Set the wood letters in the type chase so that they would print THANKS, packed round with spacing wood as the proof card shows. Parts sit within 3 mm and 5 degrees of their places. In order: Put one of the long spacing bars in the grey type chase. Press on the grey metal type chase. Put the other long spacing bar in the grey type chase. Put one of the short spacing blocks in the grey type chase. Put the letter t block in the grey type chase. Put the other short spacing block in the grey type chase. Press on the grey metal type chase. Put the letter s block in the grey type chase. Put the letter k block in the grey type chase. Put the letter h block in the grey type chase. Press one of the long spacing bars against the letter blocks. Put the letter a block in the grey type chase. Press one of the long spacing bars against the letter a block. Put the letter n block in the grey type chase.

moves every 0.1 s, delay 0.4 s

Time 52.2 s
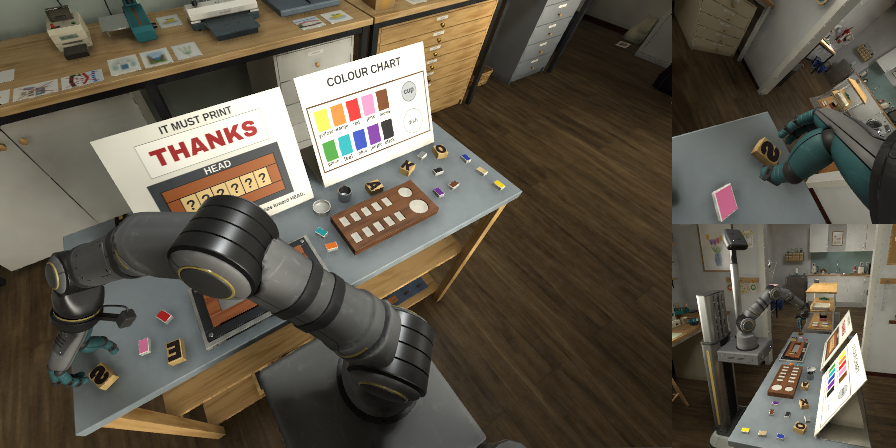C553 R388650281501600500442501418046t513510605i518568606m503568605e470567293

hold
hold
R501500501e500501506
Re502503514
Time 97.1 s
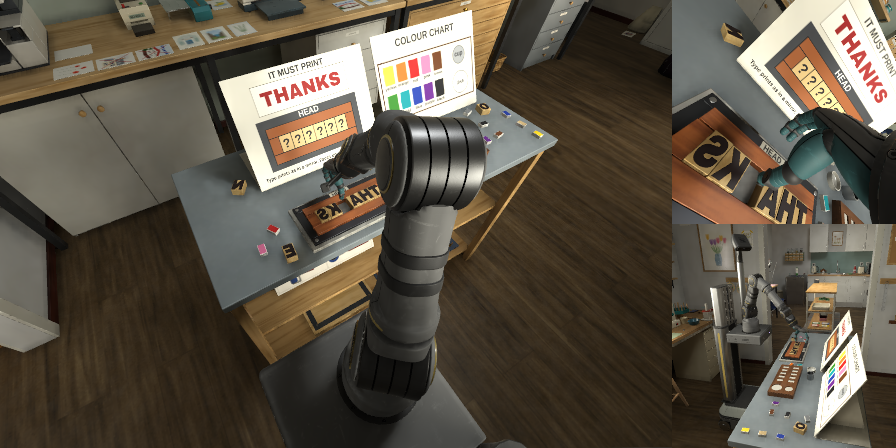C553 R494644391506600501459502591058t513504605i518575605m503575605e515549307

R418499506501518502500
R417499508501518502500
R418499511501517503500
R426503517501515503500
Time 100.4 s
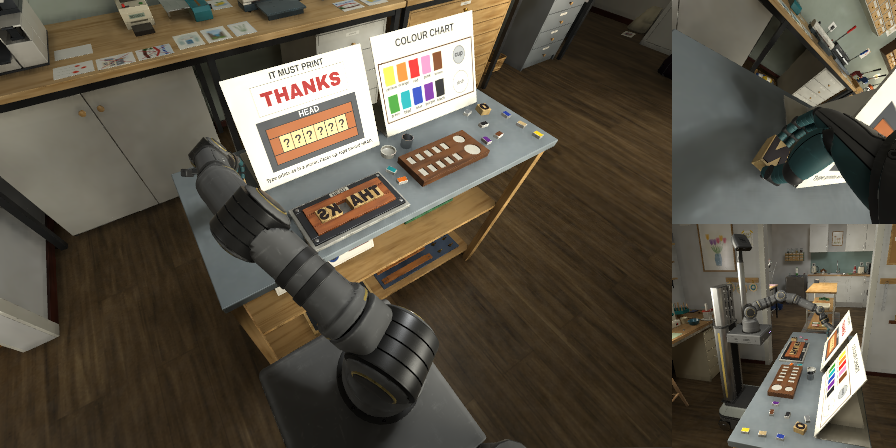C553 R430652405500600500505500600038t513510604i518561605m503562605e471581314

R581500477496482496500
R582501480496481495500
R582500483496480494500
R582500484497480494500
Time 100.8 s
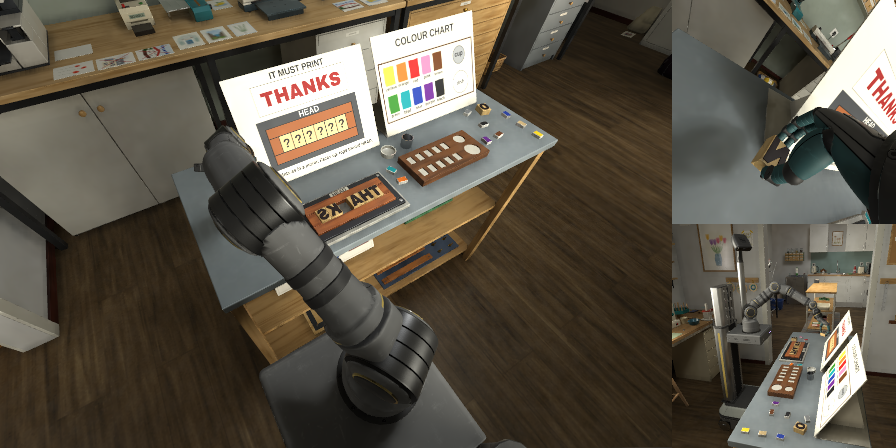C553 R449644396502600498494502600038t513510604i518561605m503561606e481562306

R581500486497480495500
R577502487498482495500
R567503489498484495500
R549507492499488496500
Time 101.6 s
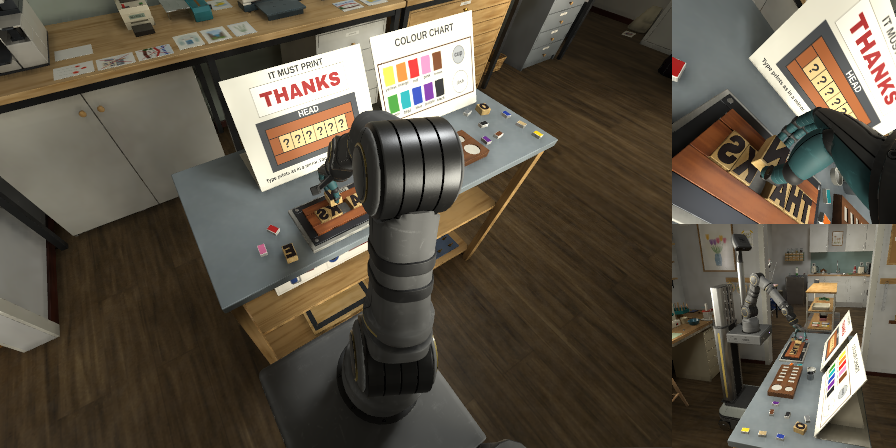C553 R501645385515599496453511588038t513510604i518561605m503561606e518548304

hold
hold
Rt501506500m500497499
R500500501499500502500
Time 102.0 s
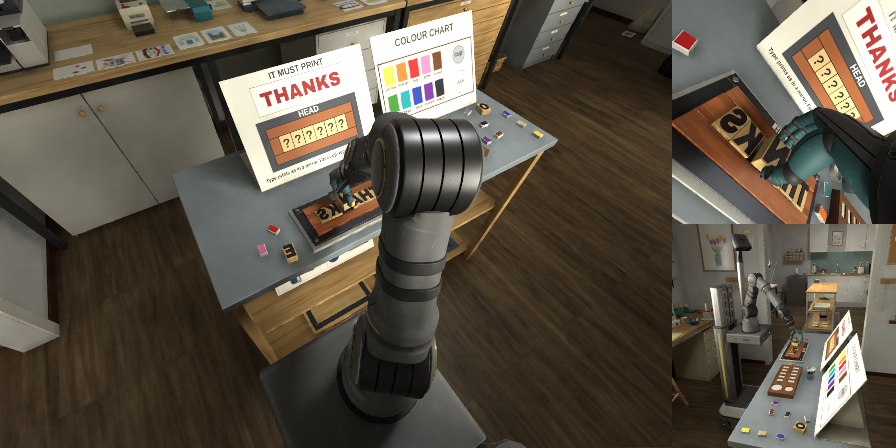C553 R505647384516599496451512586038t513510604i518561605m503561606e520548304

R501500503496500506500
R501500504493501511500
R502500505491501514500
R501500505492500514500
R501502504495500510500
R500504502
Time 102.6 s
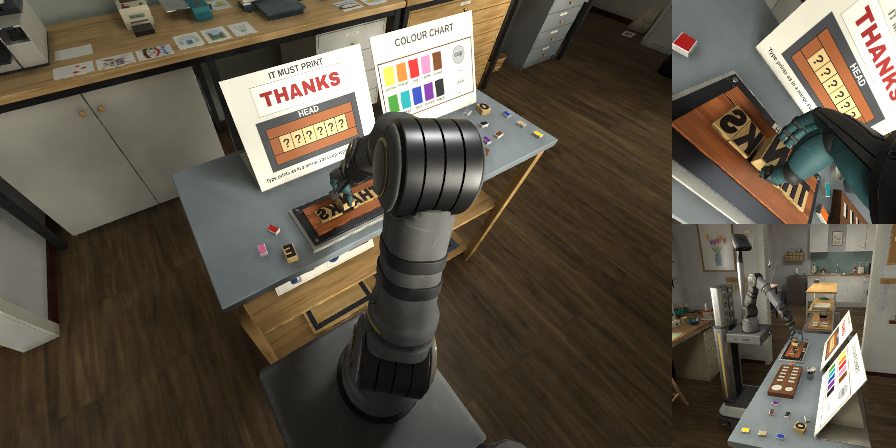C553 R505647384513599493450512586038t513510605i518561605m503561605e523549306

R500505501
R500505501
R501503501
R502502502500500499500
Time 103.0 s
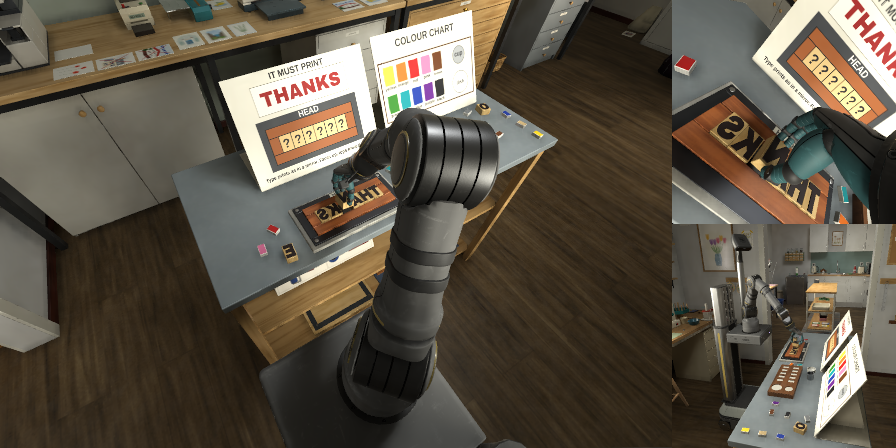C553 R505648385498599485449512585038t514510605i518561605m503561605e527551310

R501503501501500497500
R499504500503499494500
R497506498505499492500
R497505498505500492500
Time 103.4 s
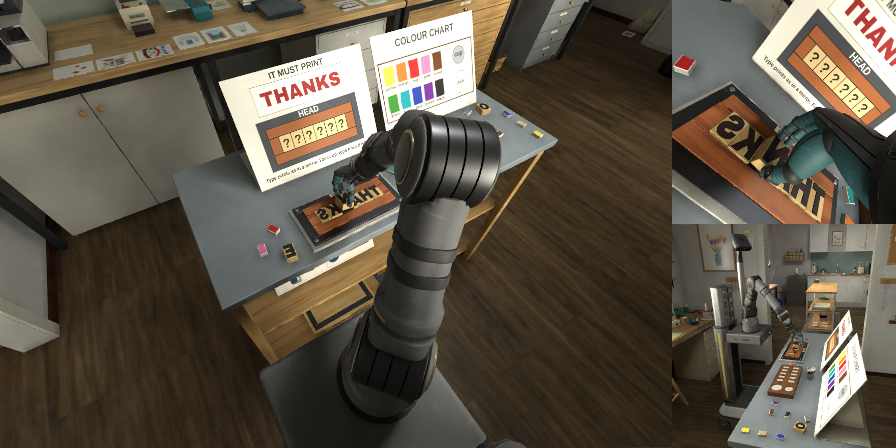C553 R505649386497599485449512585038t514510605i518561605m503561605e527552311

R497505500504500494500
R497503501503500498500
R499504499507499504500
R502504497510500506500
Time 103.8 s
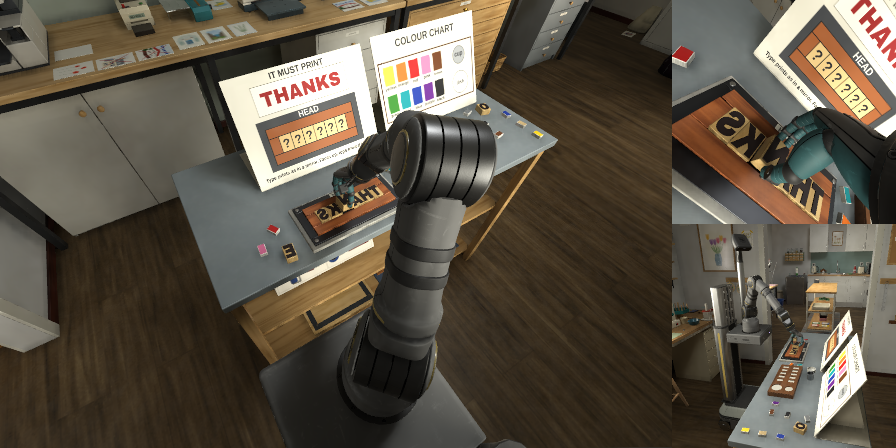C553 R505651385504599488449512585038t514510605i518561605m503561605e525551310

R503505498509500505500
R502506499
R500505500
hold
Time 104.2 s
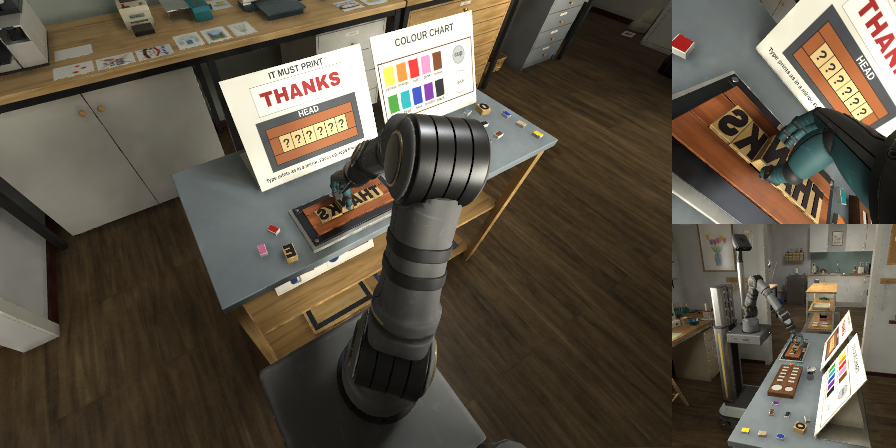C553 R504652385505600495449507586038t513510605i518561605m503561605e529551309

hold
Rt500506500
R500499500t500503500i500499500m500499500
Rt500499500i500501500m500501500
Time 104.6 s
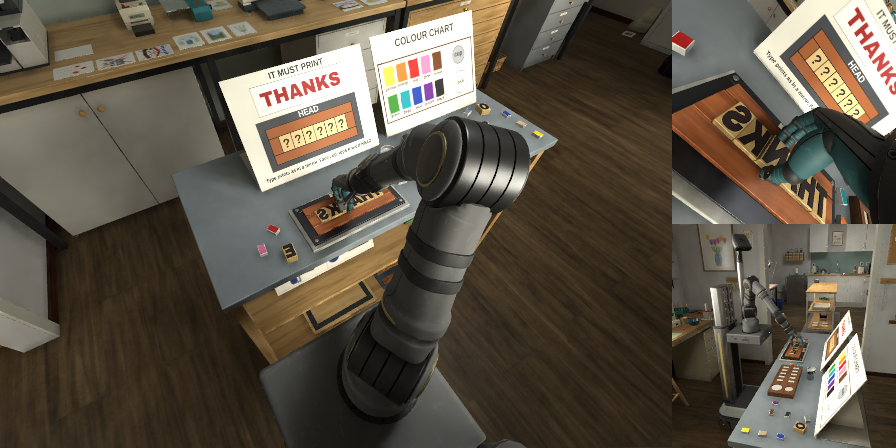C553 R505654385502600501449500586038t513510605i518561605m503561605e534552309

Rt500499500
R500497500t500498500i500502500m500502500
R500493501t500498500i500502500m500503500
R500487501t500496500i500504500m500504500
R500480501t500493500i500511500m500512500
R500468500t500495500
R500458500t500499500i500508500
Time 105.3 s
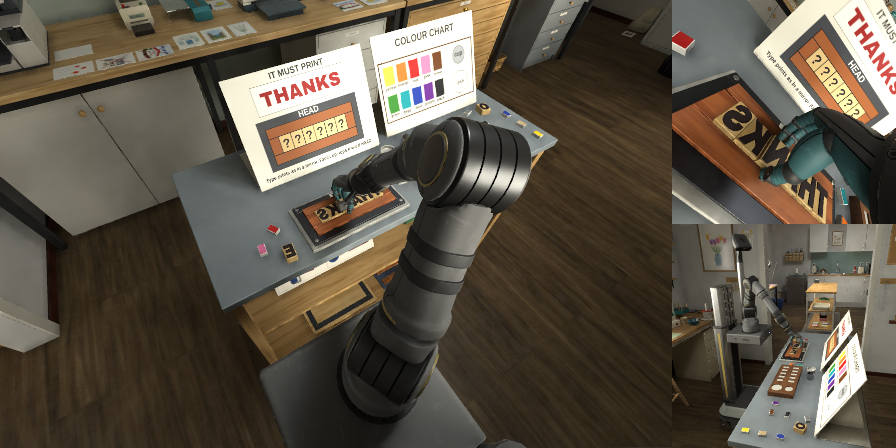C553 R505654385502600501449500586042t513508605i518562605m503562605e533552309

R500459500
R500468500
R500482500
hold
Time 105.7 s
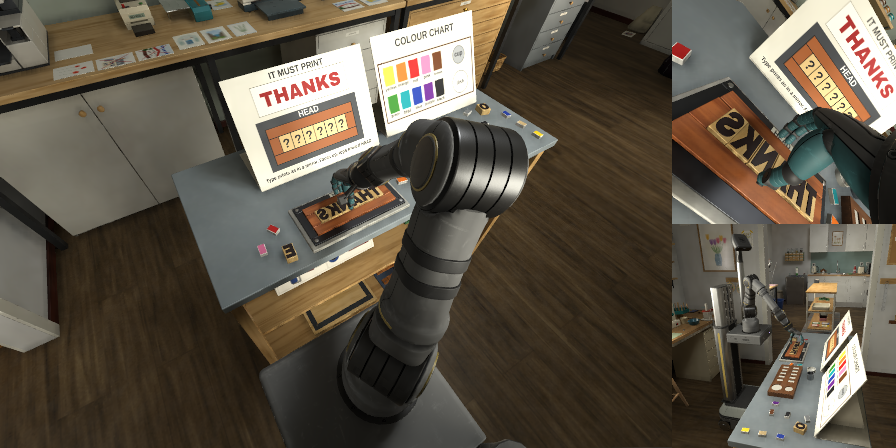C553 R505645385502600501449500586058t513502605i518572605m503573606e528548303

Rt499500500
hold
hold
hold
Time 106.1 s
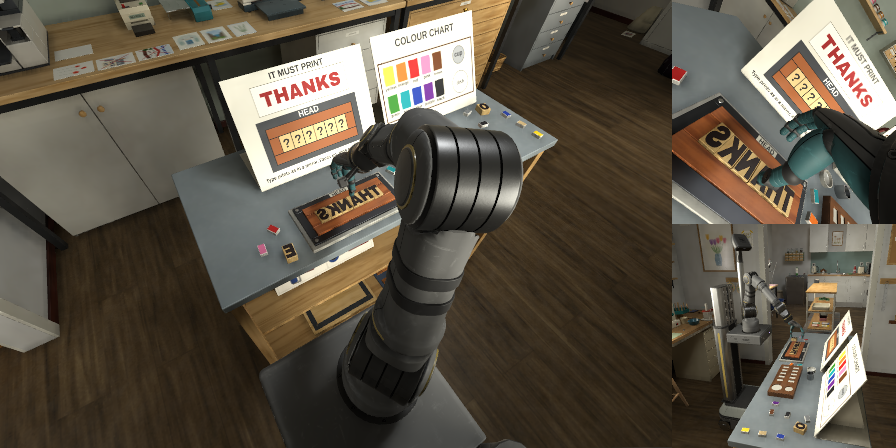C553 R505635385502600501449500586058t513504605i518574605m503575605e525546298

hold
hold
hold
hold
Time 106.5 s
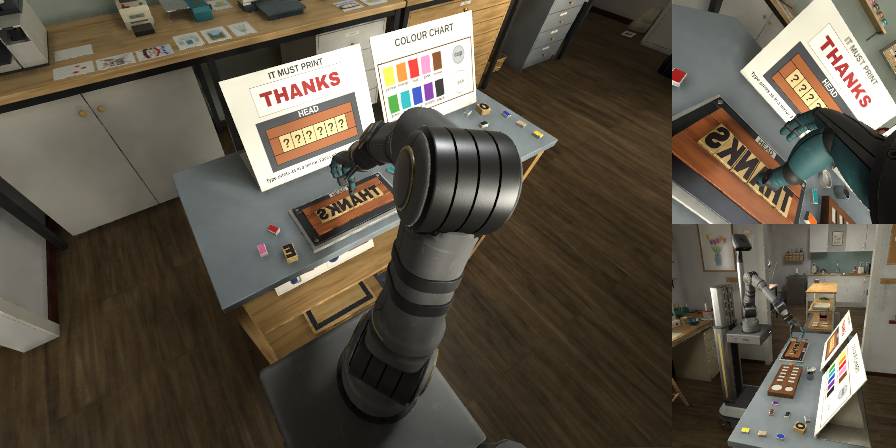C553 R505635385502600501449500586058t513504605i518574605m503575605e525546298

hold
hold
hold
hold
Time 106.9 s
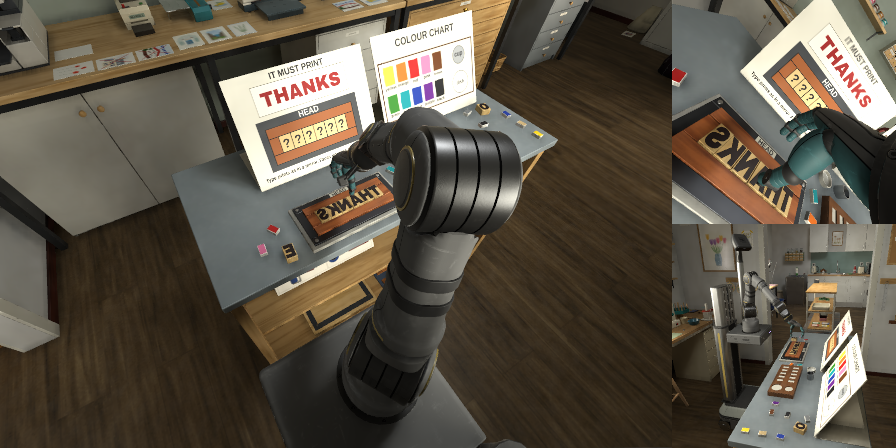C553 R505635385502600501449500586058t512504605i518574605m503575605e525546298

done
